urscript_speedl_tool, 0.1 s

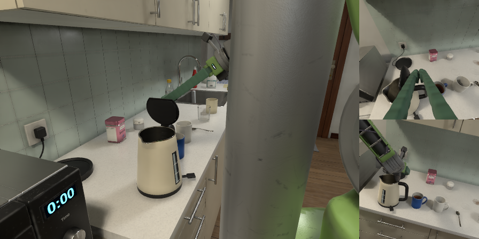R -40 187 739, -74 60 31, 37 -3 93, 0. Camera 469, -1 33 94, 100 2 0

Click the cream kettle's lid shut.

speedl(in_tool([0.019, -0.140, -0.017, 0.00, 0.00, 0.00]), a=5)
rq_move(255)
